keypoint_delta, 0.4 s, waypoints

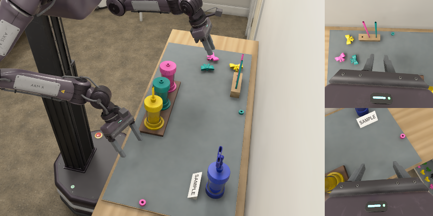R -107 928 734, 46 82 -34, -59 -1 -81, 83. L 204 786 1123, 44 89 -13, -31 1 -95, 29. Base. Camera 1823, 0 71 71, 100 -1 0

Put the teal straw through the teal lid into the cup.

R500500500 L591520488514494505505495507 B500500500
